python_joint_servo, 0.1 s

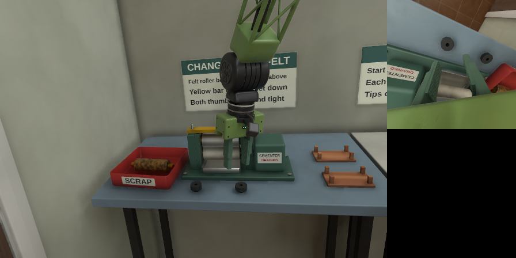R joints -9 42 106 11 28 -6, 844 148 69, 6 10 -99, -10 99 9, 44. Torso joints 594. Base. Camera 246 452 411, 90 -30 -33, -34 -93 -9
arm.servo_j([-0.160, 0.736, 1.847, 0.185, 0.495, -0.102])
arm.gripper.move(0.044)
torso.move(0.594)
base.move(0.000, 0.000, 0.000)

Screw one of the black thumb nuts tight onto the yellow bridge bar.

arm.servo_j([-0.182, 0.759, 1.854, 0.042, 0.512, -0.253])
base.move(0.000, 0.000, 0.001)
